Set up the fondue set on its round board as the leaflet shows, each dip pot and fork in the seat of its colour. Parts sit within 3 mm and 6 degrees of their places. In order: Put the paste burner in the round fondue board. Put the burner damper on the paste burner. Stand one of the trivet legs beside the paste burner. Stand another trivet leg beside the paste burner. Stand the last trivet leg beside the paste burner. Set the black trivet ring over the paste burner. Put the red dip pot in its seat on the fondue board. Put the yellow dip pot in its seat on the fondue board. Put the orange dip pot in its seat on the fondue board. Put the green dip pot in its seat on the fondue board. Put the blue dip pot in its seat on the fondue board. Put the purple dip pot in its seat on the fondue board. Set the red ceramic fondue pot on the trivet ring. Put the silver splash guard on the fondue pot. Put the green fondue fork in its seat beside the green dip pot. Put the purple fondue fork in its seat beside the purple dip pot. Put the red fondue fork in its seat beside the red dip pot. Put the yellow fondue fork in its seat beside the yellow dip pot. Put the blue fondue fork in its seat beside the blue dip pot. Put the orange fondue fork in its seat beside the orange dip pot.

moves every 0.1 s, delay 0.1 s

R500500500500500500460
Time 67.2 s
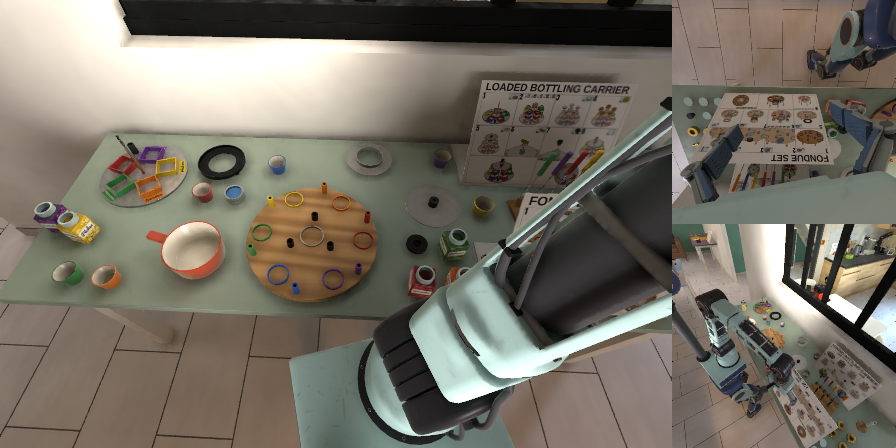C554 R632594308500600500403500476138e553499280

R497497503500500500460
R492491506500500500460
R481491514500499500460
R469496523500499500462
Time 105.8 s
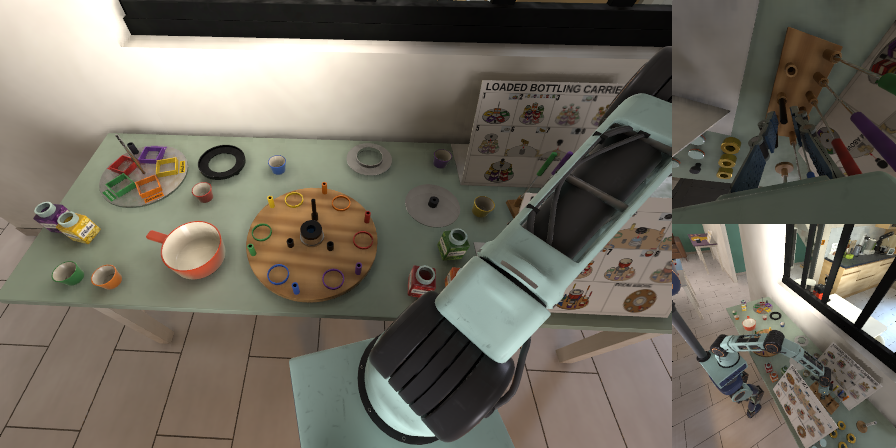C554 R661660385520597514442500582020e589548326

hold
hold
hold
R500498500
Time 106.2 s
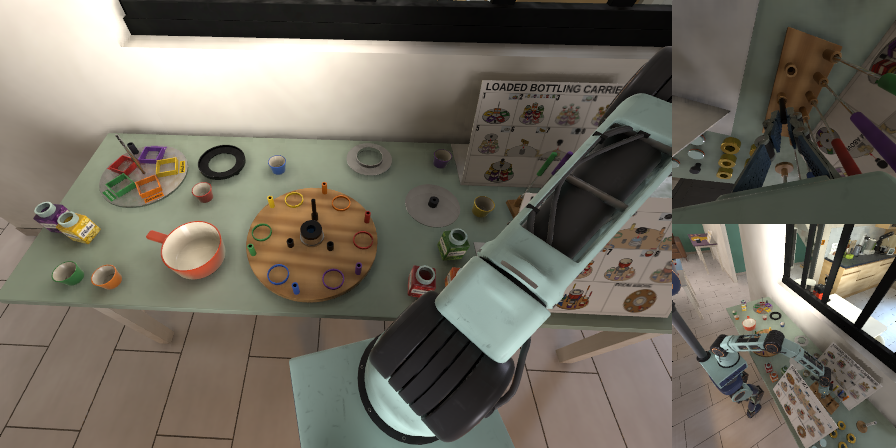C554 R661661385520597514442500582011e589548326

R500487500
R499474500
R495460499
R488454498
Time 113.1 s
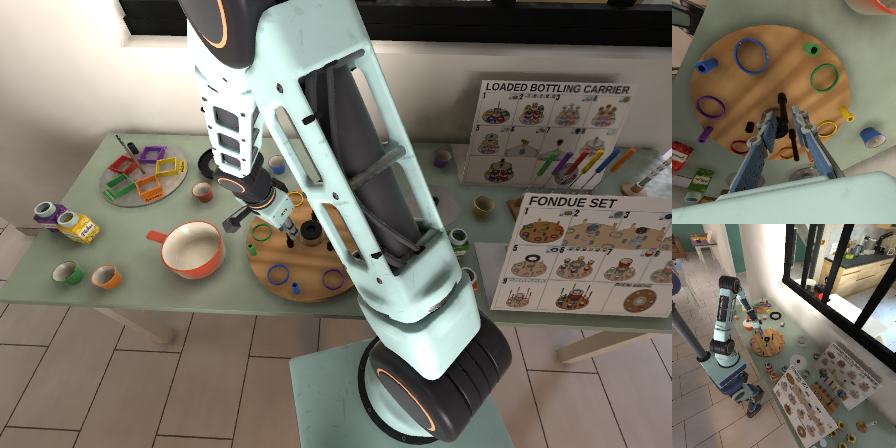C554 R470659361513597521417499555028e490515313

R500481499
R502474500
R510466501
R522463503499501500500
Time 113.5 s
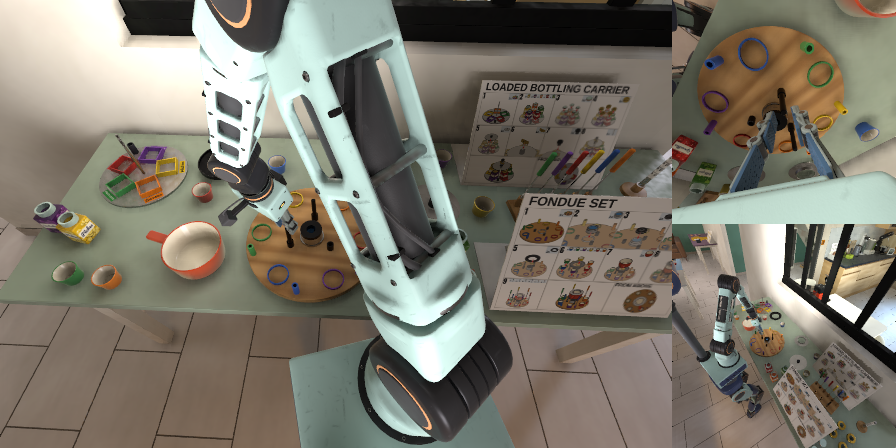C554 R470651361513597521417499555028e495511310

R536467504499502500500
R546476505500502500500
R552484506500503499500
R554489506500503499500
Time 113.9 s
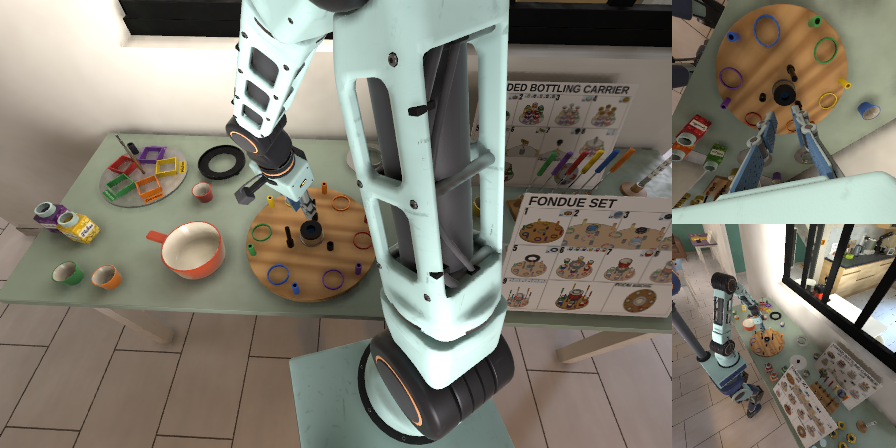C554 R484638362513597521418499557028e509503302

R553493506499503500500
R554495507500503500500
R555496507500503499500
R554497506500503499500
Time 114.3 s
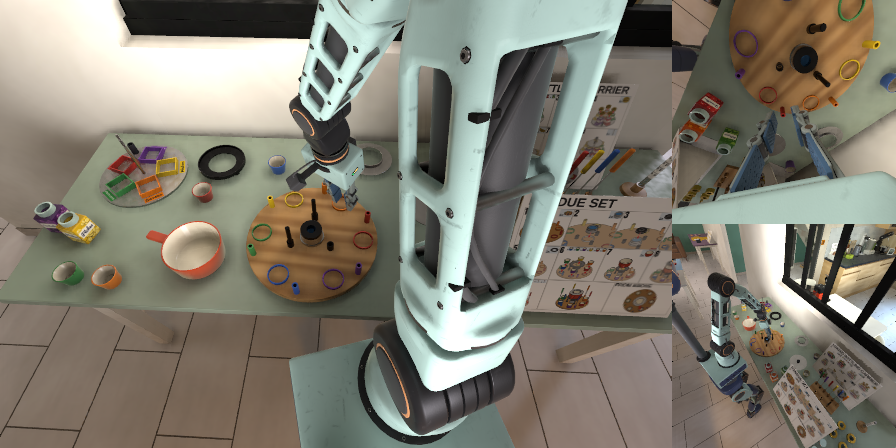C554 R508634366514597520420499560028e519499298

R555497507500503499500
R554498506500504499500
R555498506500504499500
R555498506500503499500
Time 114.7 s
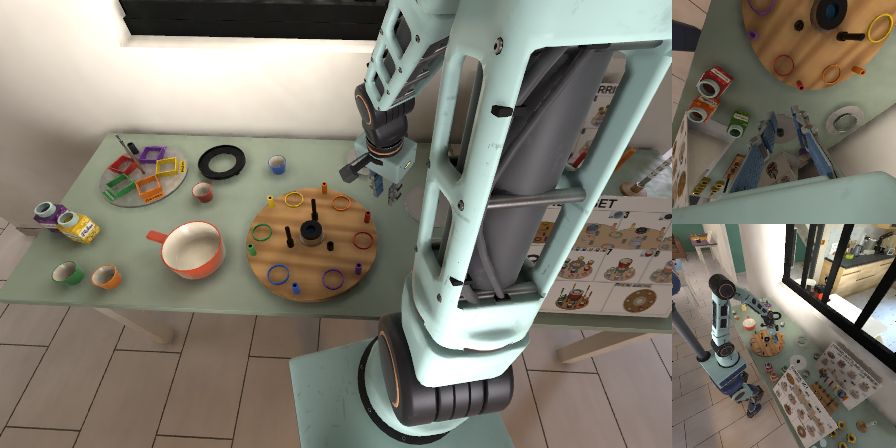C554 R532633368515597519423499564028e525499297

R555497507500503500500
R555497507500503500500
R556497507500503499500
R556498506500503499500
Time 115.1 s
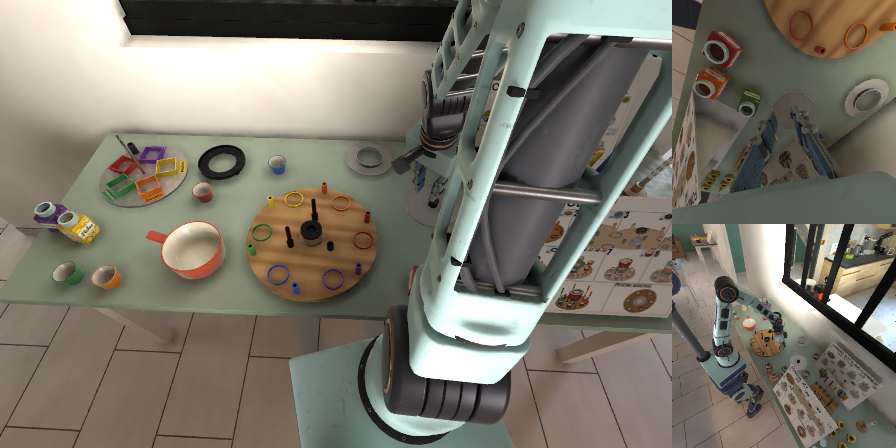C554 R556632371516597518426499567028e532499300

R555497507500503499500
R554497506500503499500
R555497507501503499500e525508509
R554498507501503499500
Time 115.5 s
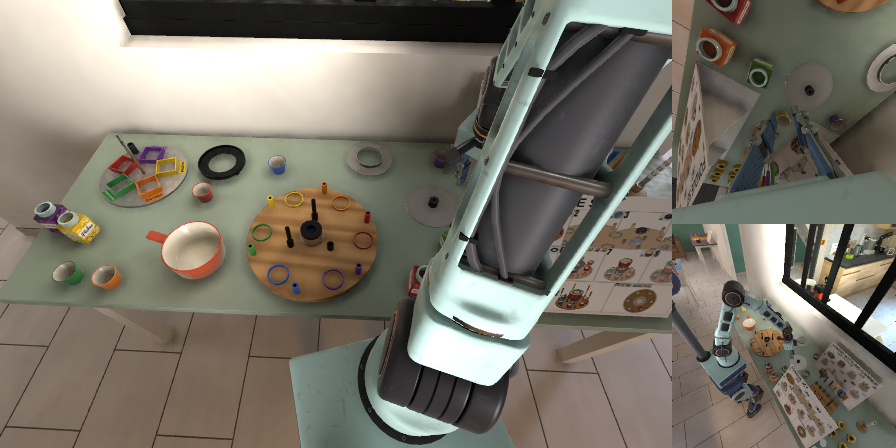C554 R580630374517597517429500571028e541502304

R557498506500503499500
R555498507500503500500
R556497507500503500500
R556497506500503499500
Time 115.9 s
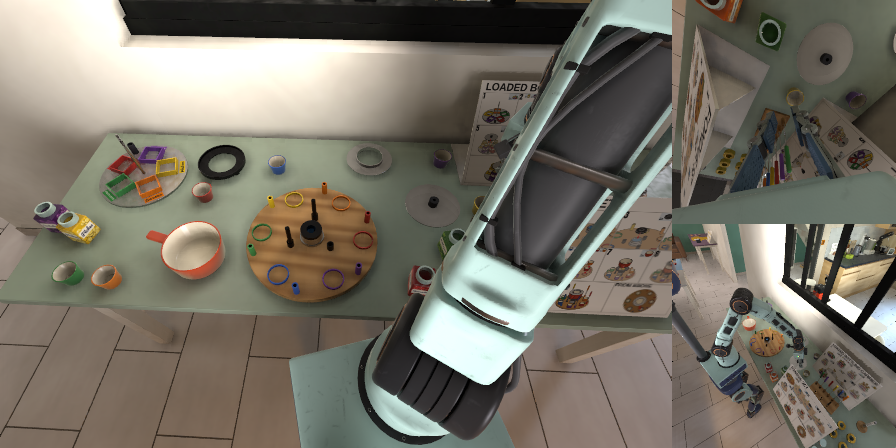C554 R604629377518597517432500574028e553507309

R555497506501503499500
R554498507501503499500
R554498507500503499500
R555499507500503499500
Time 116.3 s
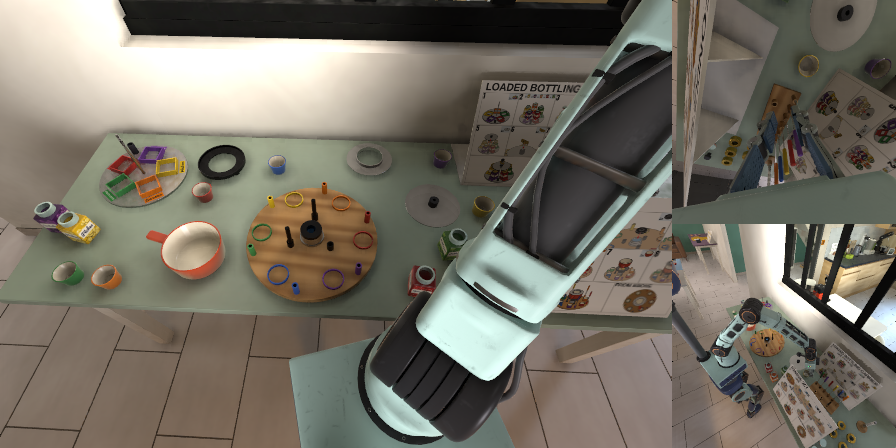C554 R628628380518597516436500576028e565514314

R555501506501503499500
R555504506501503499500
R553510507500503499500
R551517507500503499500
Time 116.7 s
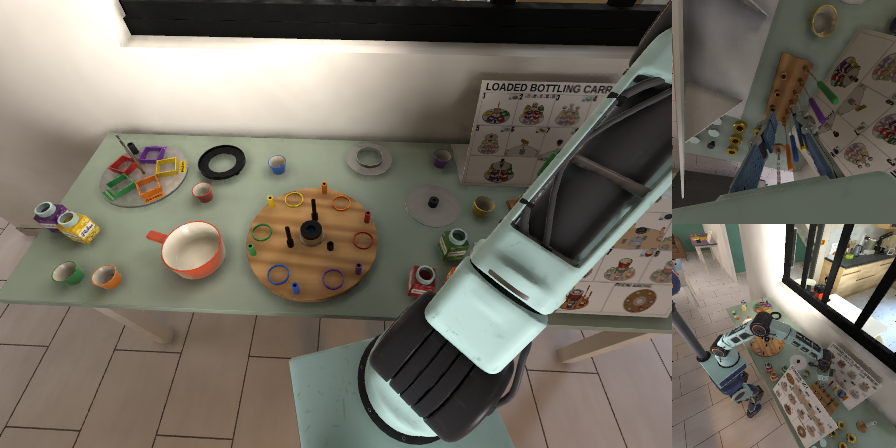C554 R655629383519597515440500580028e581531320

R546527506501503499500
R539534505501502499500
R526536504
R513533504501501498500
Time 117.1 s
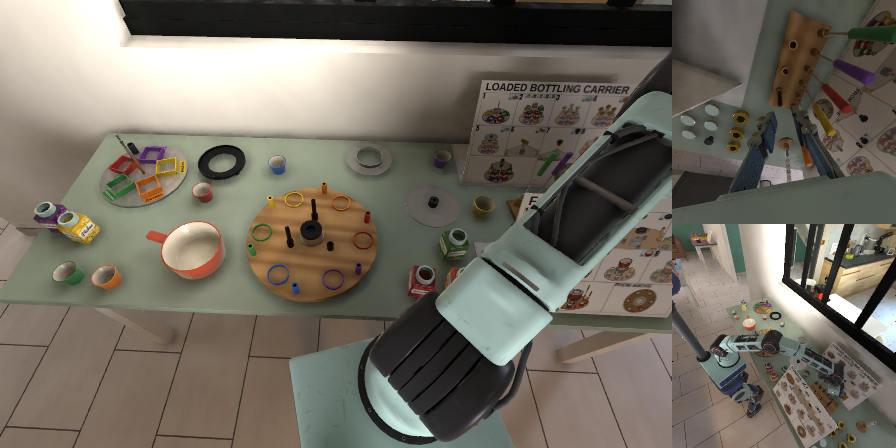C554 R672639385519597514442500582028e591548324

R505525502
R502516501
R500508500
R500503500500500500500
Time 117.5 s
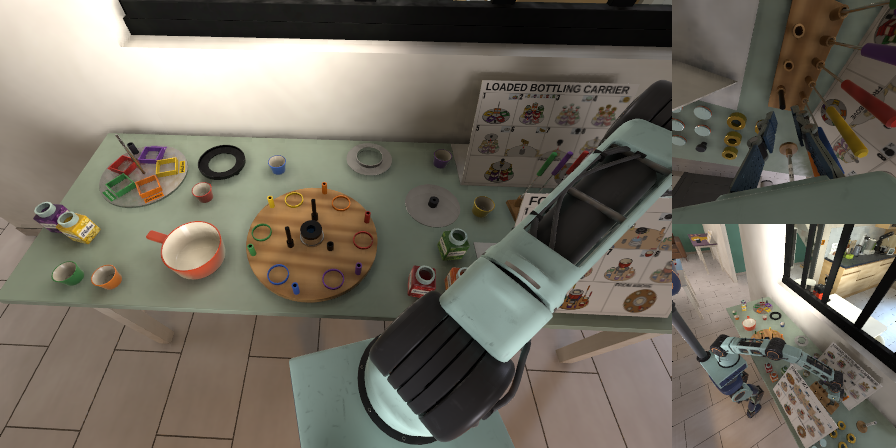C554 R675651386521597514443500582028e594557325

hold
hold
hold
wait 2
R500506500
